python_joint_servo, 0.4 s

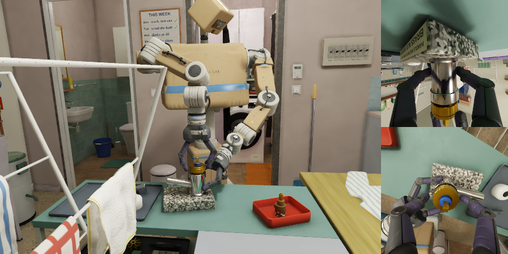R joints 97 0 -128 58 -60 25 -119, 481 -152 132, 0 0 -100, 3 -100 0, 62, tips 0 -39 146, 0 39 146. L joints 47 -6 -98 48 8 -7 -28, 479 -150 61, 53 -73 -42, 81 59 0, 44, tips 0 29 145, 0 -31 146. Torso joints 610. Base. Camera 1307 -333 448, -96 19 -21, 20 98 -3
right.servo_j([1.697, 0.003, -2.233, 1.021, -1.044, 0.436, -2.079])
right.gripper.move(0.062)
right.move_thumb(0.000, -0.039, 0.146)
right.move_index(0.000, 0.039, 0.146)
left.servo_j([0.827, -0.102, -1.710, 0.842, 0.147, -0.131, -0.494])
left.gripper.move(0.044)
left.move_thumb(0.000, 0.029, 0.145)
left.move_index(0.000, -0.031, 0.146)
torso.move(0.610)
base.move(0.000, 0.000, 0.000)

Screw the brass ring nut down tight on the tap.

right.servo_j([1.758, -0.020, -2.385, 1.095, -0.877, 0.510, -2.759])
right.gripper.move(0.049)
right.move_thumb(0.000, -0.032, 0.146)
right.move_index(0.000, 0.032, 0.146)
left.servo_j([0.824, -0.103, -1.713, 0.831, 0.146, -0.127, -0.493])
left.gripper.move(0.029)
left.move_thumb(0.000, -0.003, 0.132)
left.move_index(0.000, 0.015, 0.124)
